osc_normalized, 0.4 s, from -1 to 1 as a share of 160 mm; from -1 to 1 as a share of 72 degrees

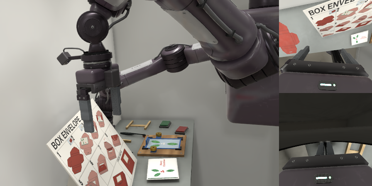R 675 -111 21, 18 4 -98, 27 -96 1, 9. L 384 270 311, -1 0 -100, 0 -100 0, 110. Base. Camera 24 788 511, 44 -87 -23, -90 -43 -8

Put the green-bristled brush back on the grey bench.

[-0.013, -0.004, 0.000, 0.000, 0.000, 0.000, 1.00, 0.000, -0.002, 0.001, 0.000, 0.000, 0.000, -1.00, 0.000, 0.000, 0.000]
